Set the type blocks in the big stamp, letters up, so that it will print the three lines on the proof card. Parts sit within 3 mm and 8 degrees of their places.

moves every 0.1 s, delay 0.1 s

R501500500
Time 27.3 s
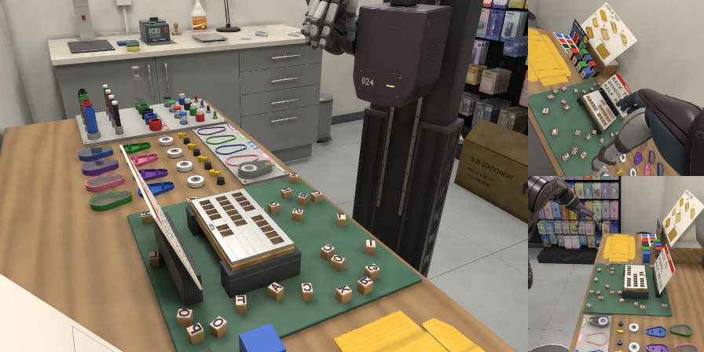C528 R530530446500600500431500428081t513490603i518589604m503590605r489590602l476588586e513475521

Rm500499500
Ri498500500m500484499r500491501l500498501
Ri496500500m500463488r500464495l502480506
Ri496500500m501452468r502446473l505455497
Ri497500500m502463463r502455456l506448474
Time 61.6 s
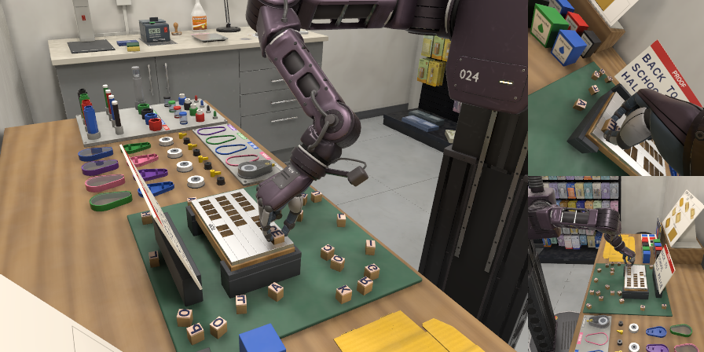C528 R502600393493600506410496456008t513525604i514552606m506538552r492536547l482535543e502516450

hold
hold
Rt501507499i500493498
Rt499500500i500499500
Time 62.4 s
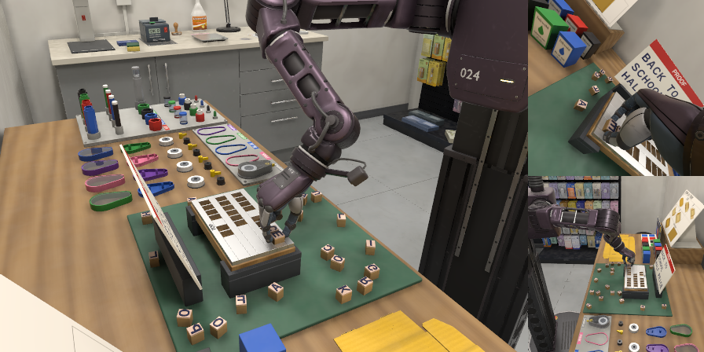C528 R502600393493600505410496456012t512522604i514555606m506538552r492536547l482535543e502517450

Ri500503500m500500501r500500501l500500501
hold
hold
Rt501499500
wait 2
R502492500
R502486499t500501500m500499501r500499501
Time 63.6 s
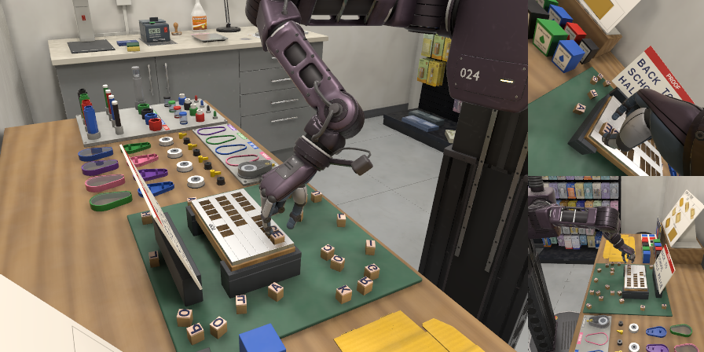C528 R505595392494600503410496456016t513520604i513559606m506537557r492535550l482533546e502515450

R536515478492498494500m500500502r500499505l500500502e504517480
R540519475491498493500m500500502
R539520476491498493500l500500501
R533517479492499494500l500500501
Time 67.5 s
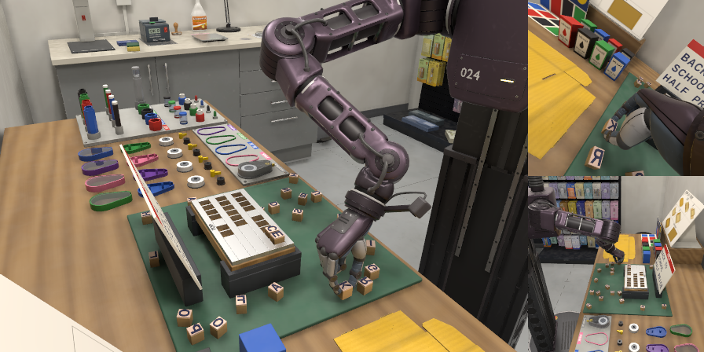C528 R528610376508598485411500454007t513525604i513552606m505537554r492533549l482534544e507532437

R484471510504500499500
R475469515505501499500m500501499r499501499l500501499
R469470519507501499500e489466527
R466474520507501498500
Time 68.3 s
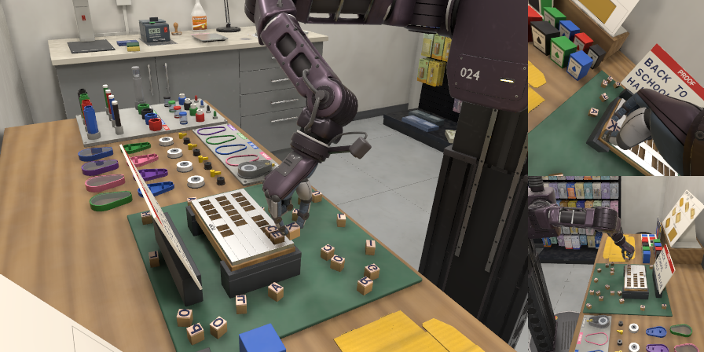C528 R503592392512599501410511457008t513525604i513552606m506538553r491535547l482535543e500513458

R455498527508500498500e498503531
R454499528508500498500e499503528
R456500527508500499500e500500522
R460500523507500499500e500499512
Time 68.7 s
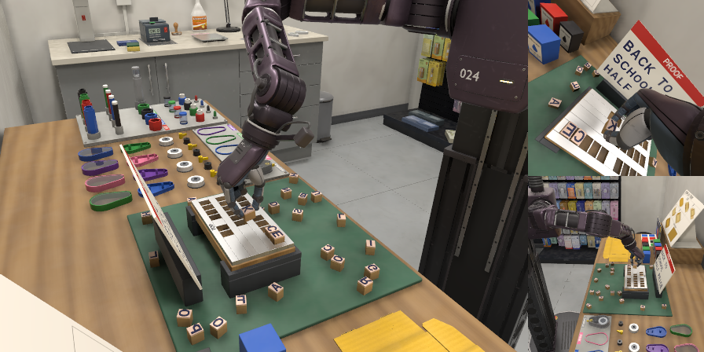C528 R485592403515598511411519459008t513525604i513552606m506538553r491535547l482535543e500513469

R468500519505500499500e500500507
R478501514504500499500
R487502509
R494502504
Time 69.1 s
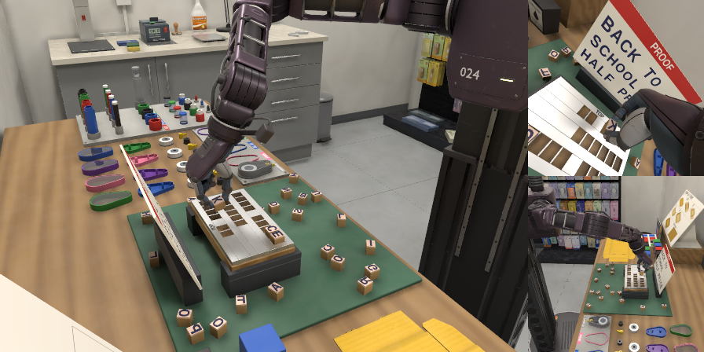C528 R475592409517597517411522460008t513525604i513552606m506538553r491535547l482535543e500513471

R498502501t502513496r500501500
hold
hold
hold
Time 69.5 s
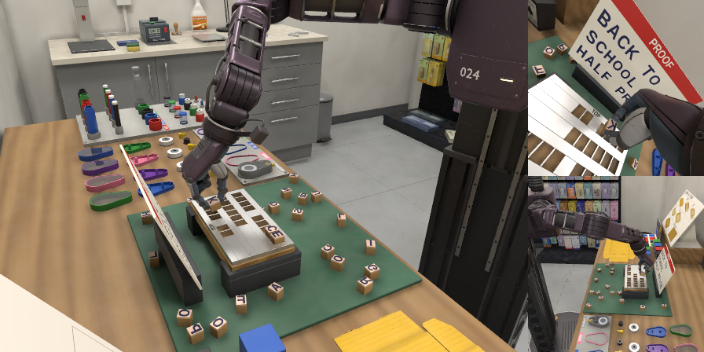C528 R474593410517597517411522460008t514524604i513552605m506538553r492536547l482535543e500514471

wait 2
R502505501501500501500
R501509501
R501511502501500501500e500510503
R502508503e500511505
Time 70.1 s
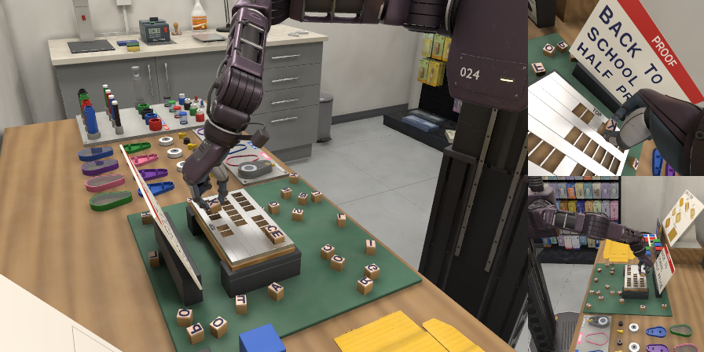C528 R474595410516597518411522460008t514524604i513552605m506538553r492536547l482535543e500516471

R502505503
R501504501
R500502496
R500501494498500501500
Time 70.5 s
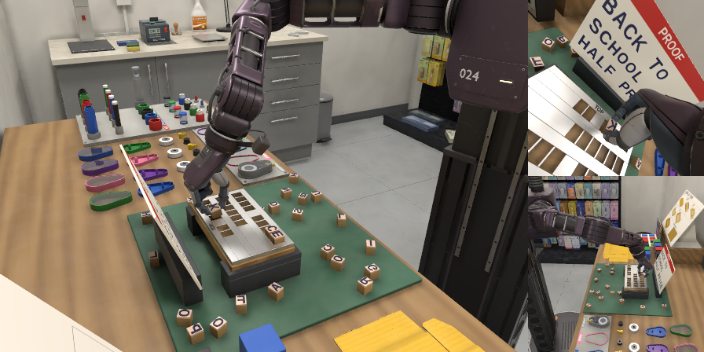C528 R474598411516597518411522460008t514524604i513552605m506538553r492536547l482535543e500518471

R501501498489500503500
R502502505480500505500
R503503509476500506500
R504504508478500506500
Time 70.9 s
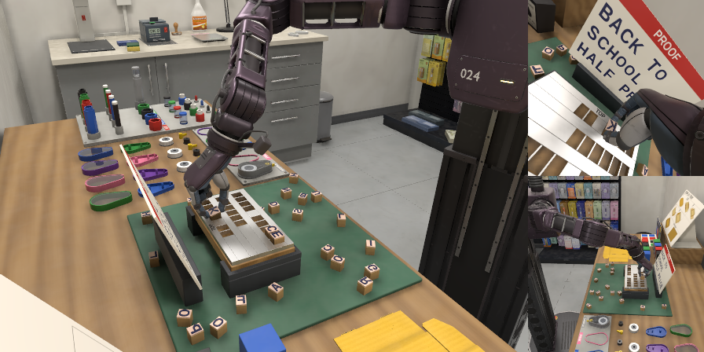C528 R474599411511599501410510457008t513524604i513551605m506538553r492536547l482535543e501522482

R503503504486500504500
R502503501
hold
R501500500
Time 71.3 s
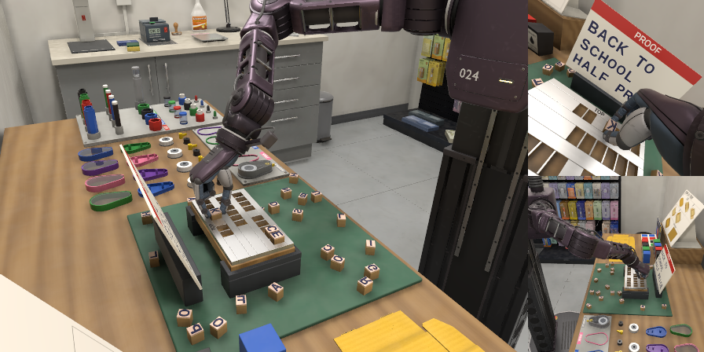C528 R474600412506599484410499457008t514524604i513551605m506538553r492536547l482535543e503525488

hold
R501500500
hold
Rt501507498i501494498
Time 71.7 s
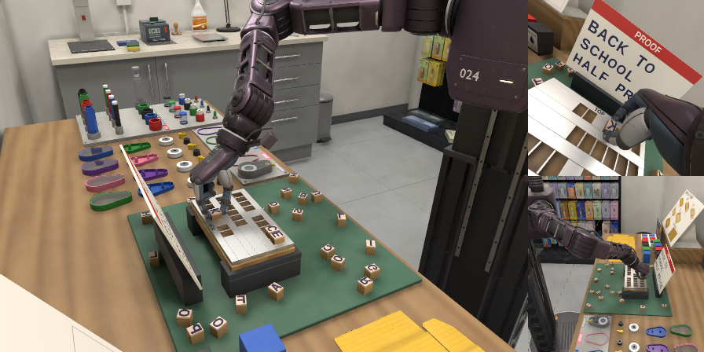C528 R474600412506599484410499457008t514524604i513551605m506538553r492536547l482535543e503525488

Rt500501500i500499500
Rt500498500i500502500
Rt500496500i500504500
hold
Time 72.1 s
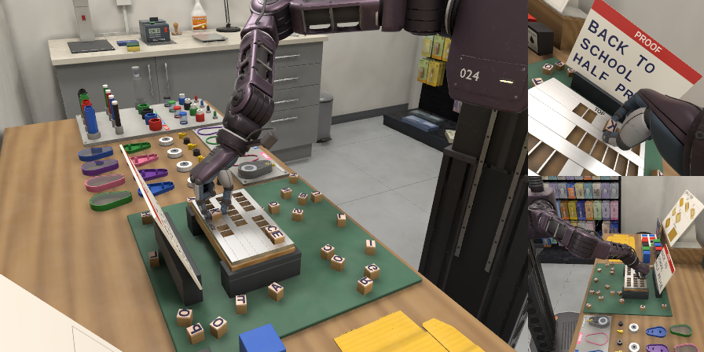C528 R474600412506599485410499457011t514522604i513553606m506538553r492536547l482535543e503525488

hold
Rt499500500i500503500m500499504r500499503l500500502
Rm500500505l500498504
Rm500500505r500497504l500499503
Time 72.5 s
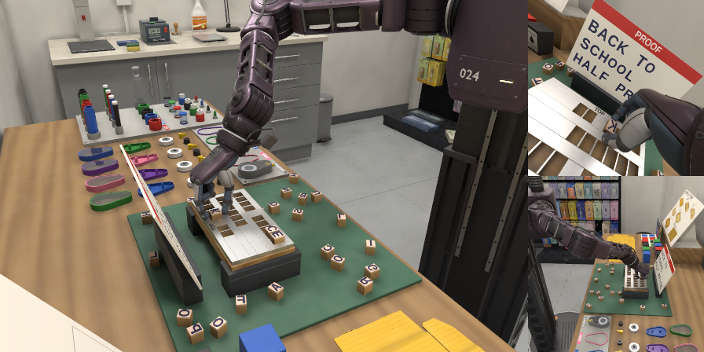C528 R474600412506599485410499457015t513520604i513557605m506537556r492535549l482535545e503525488

Rm500500505r500499505l501498504
Rm500499503
Rm500499503
Rl500500501
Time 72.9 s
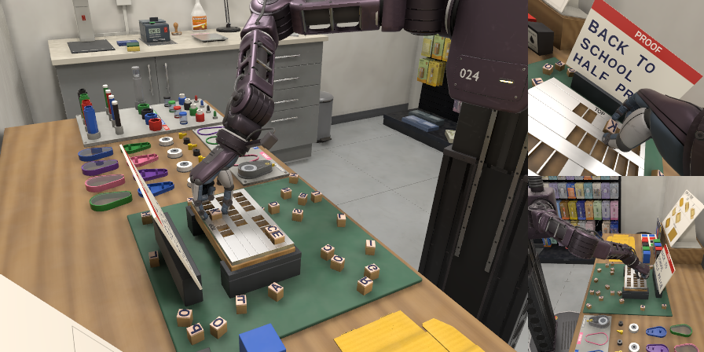C528 R474600412506599485410499457015t513520604i513558605m506537561r492534554l482533549e503525488

R501498500
R501492500r500500501l500500501
R503485499m500500501
R509482497501498500500
R516483495501496500500
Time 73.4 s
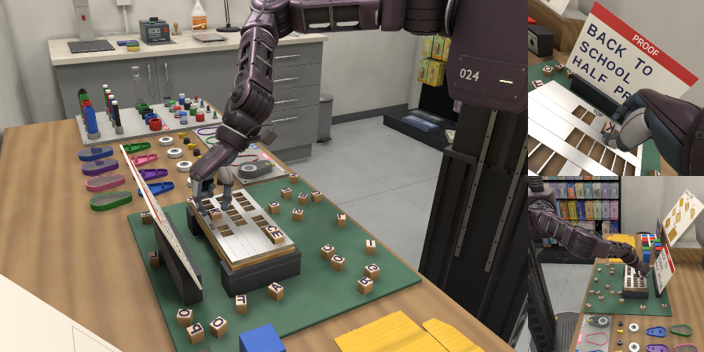C528 R475597412506599485410499457015t513520604i513558605m506537562r492534555l482533550e503523489

R528488492502493501500
R539493488503490502500e498494495
R549497484504487502500
R554501483504486502500
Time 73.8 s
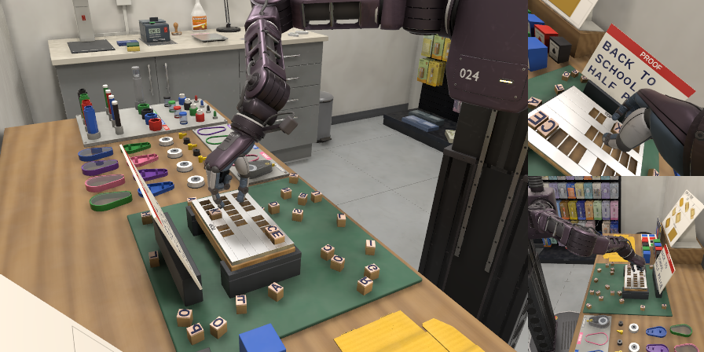C528 R484593409506599488414499449015t513520604i513558605m506536562r492534555l482533550e503521488

R555507483504486502500
R555512484504486502500
R553517484503486503500e496514470
R551520485503486503500e498516465
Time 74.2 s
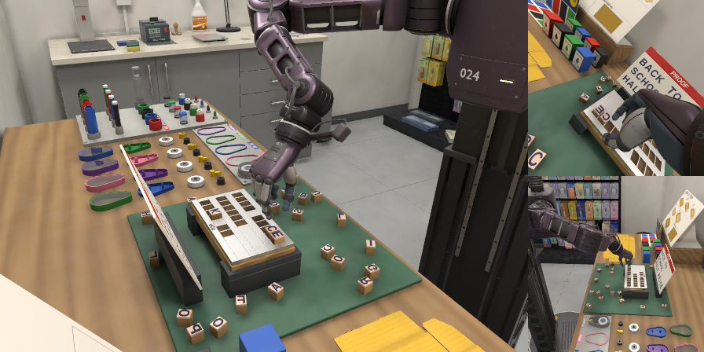C528 R505595403505600495425500433015t513520604i513558605m506536562r492534555l482533550e501524480

R547521486503487503500e499517466
R542520488503488502500
R531516491502491502500
R521513494501494501500
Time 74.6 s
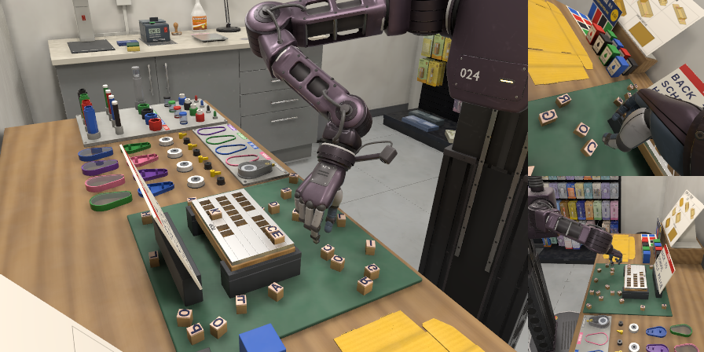C528 R525604396501600500440500420015t513520604i513558605m506536562r492534555l482533550e501532464

R511509497
R505506499500499500500
R502503499
hold
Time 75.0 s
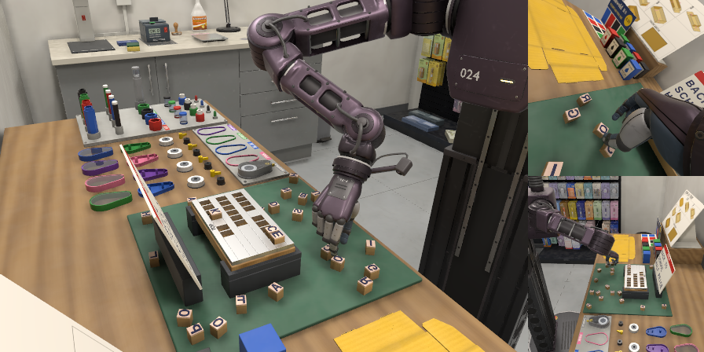C528 R529607395500600500443500418015t513520604i513558605m506536562r492534555l482533550e502535462

hold
hold
hold
R501505499500499500500t500502500i500497500
R501510499t500507499i500493498m500500499r500500499l500500499
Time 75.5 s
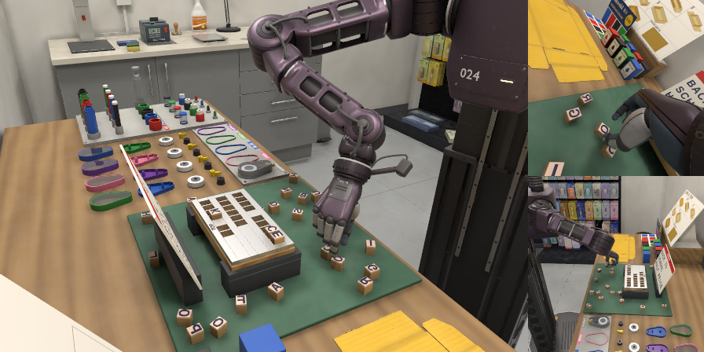C528 R529608395500600500444500417014t513520604i513558605m506536562r492534555l482533550e502536462

R501513499500499500500t500502500i500498500m499500500r500500501l500500501
R501513500t500506499i500494499m500500499r500500499l500500499
R501511500t500498501i500503501m500500501r500500501l500500501
R501507500
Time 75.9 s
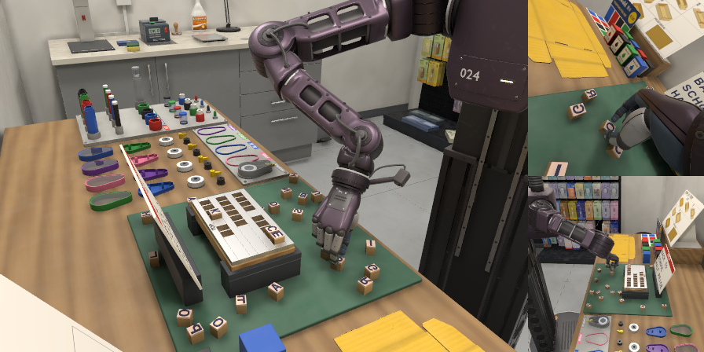C528 R529613395500600500444500417007t513525604i513553605m505536561r492534555l482533549e503539461

hold
Ri499502500
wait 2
Rt500506500i500496500
hold
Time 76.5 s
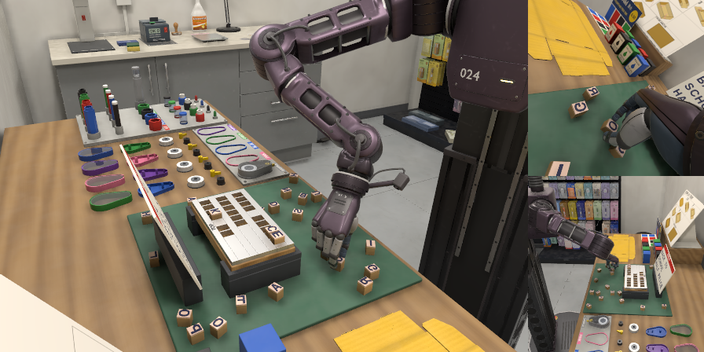C528 R529614395500600500444500417011t513523605i512556605m505537562r492534556l482533550e503540461

Rt500506500i501495500
Rt500506500i501495500
R501500499t500504499i500496499
Rt501509497i501492497m500500498r500500498l501500498e500498497
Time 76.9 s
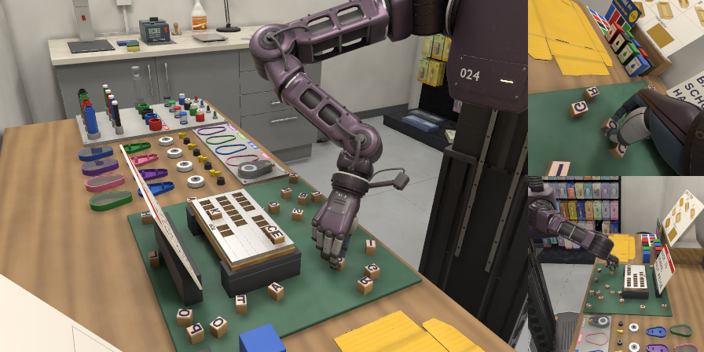C528 R529614395500600500444500417005t513527605i513553606m505537562r492534556l482533550e503540461

Rt501514494i502487495m500500497
Rr500500497
Rt501514495i502487496m500500497l501500498
Rm500500497r500500498
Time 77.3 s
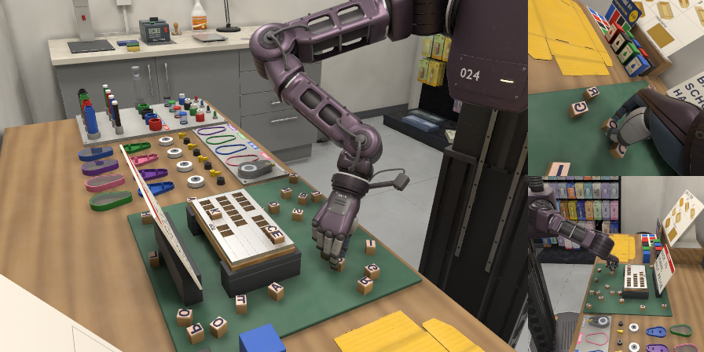C528 R529614395500600500444500417003t513529604i513552605m506537560r492534554l482533548e503539461

Rr500500498l500500498
hold
R501495500m500500497r500500498l500500498
R500488500
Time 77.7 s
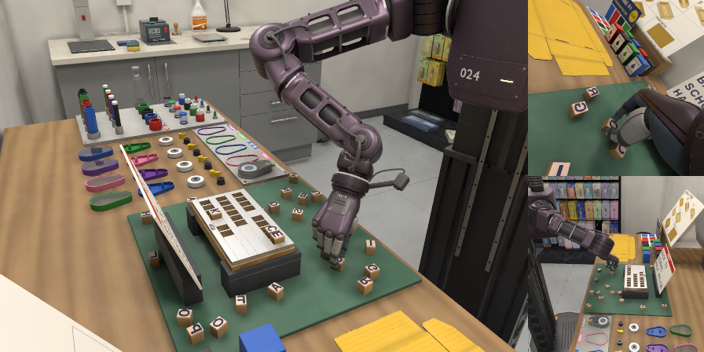C528 R529614395500600500444500417003t513529604i513552605m506537557r492533551l482533546e503539461

R496480501500497500500r500500498l500501498
R490475504501492498500t502513496m500500498r500501498
R480473508502485496500e493460524
R470472512504478493500e495452532
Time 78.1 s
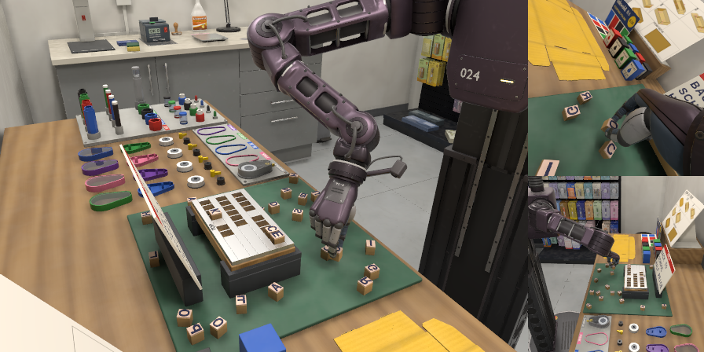C528 R526606396502600501450502413003t513529604i513552605m506537554r492534549l482534544e501529467

R465472513504476492500m500501499r500501499l500501499e498455533
R468475511503478493500
R472480509503480494500e502462508
R474484508504482496500e503469499
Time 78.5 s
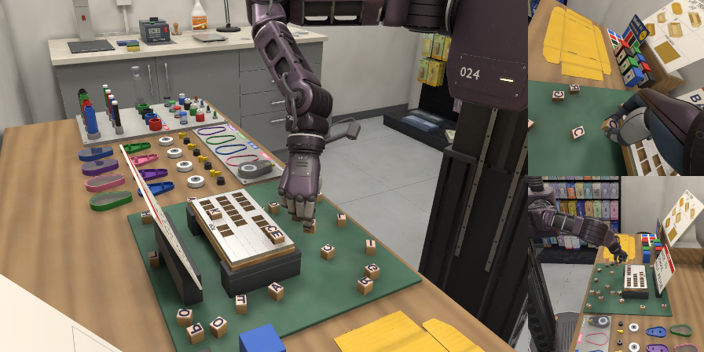C528 R513596402510599508480510403004t513529604i513552605m506538553r492535548l482535543e501512475

R474487507504483497500r499501499e502485502
R474490508504483497500e501504509
R471493510505481495500e499522511
R467497513506479495500e498529504
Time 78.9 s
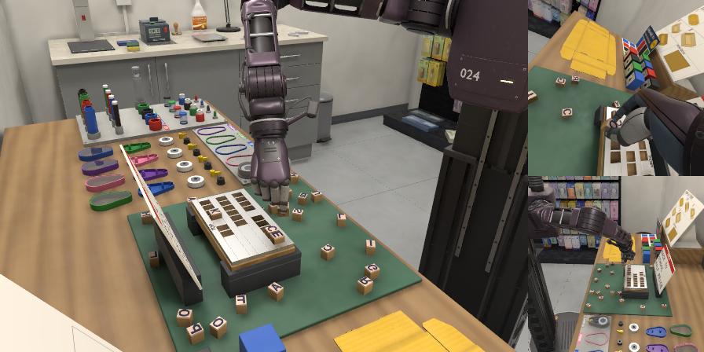C528 R502591405512598516503515401004t513529604i513552605m506538553r491536547l482535543e501512478

R463500514507477496500e497522490
R462503514507475496500
R468503511506479497500
R477503509504485498500
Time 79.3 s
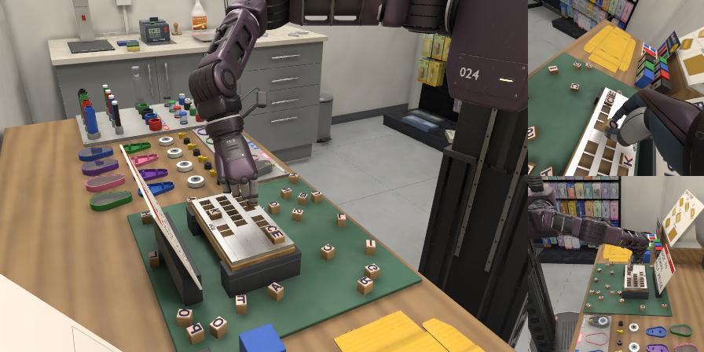C528 R487591411512595528535523409004t513529604i513552605m506538553r491536547l482535543e500519472

R486503506503491500500
R494503503
R499502501501498501500
hold
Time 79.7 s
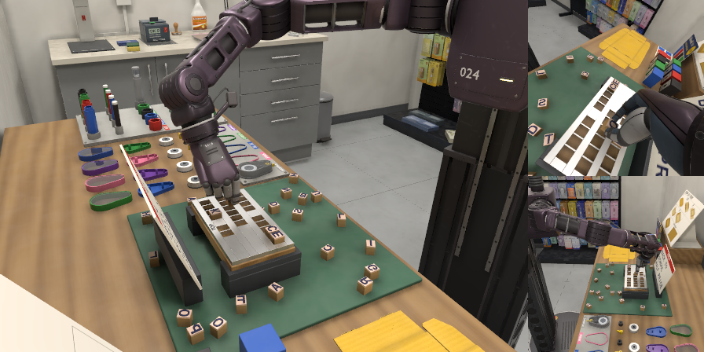C528 R482593414510594532544525414004t513529604i513552605m506538553r491536547l482535543e500521468

hold
hold
hold
R502499501495501505500
R502500502491502509500
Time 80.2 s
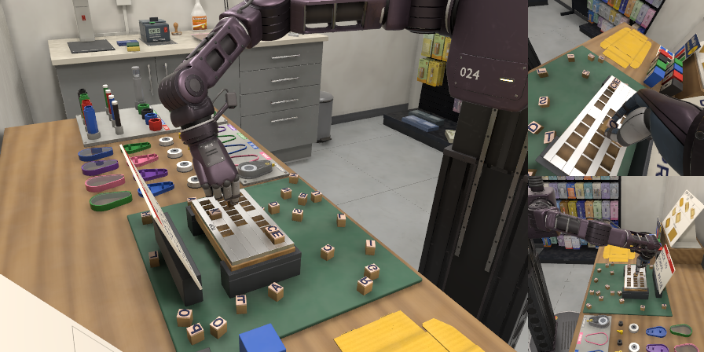C528 R482593413509594532545525414004t513529604i513552605m506538553r491536547l482535543e500521469

R503503503492501507500
R503508502
R502510502
R501508502
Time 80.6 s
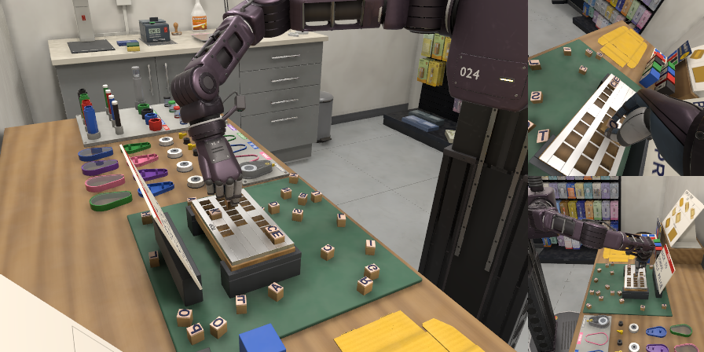C528 R482595414501597524542521412004t513529604i513552605m506538553r491536547l482535543e500522474

R501506502
R501504500
R501502497
R501501495498500501500
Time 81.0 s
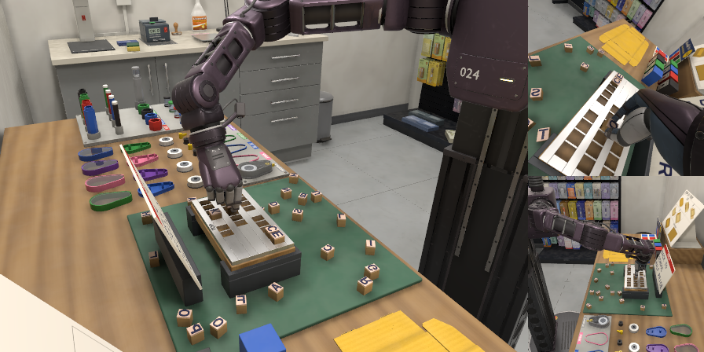C528 R482598415502597524542521412004t513529604i513552605m506538553r491536547l482535543e500523474

R501501498490500503500e502501515
R502502504480500505500
R503503508476500506500
R503504508478501506500
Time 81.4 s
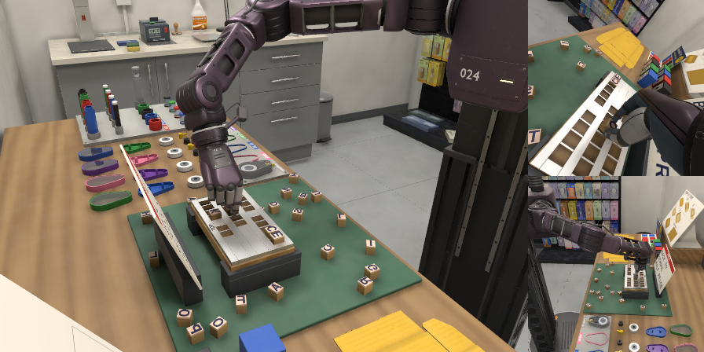C528 R482598414498599512542511410004t513528605i513551605m506538553r491536547l482535543e501524480

R502504505486501504500
R502503502
hold
hold
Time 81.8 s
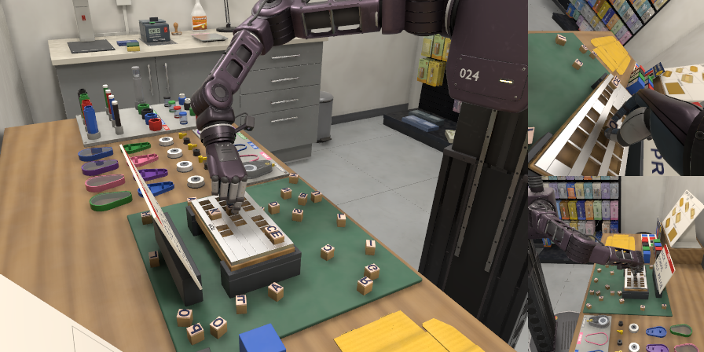C528 R482600416492599491541495409004t513528605i513551605m506538553r491536547l482535543e504528490

hold
hold
Rt501511497i502490497
Rt500504499i500497499
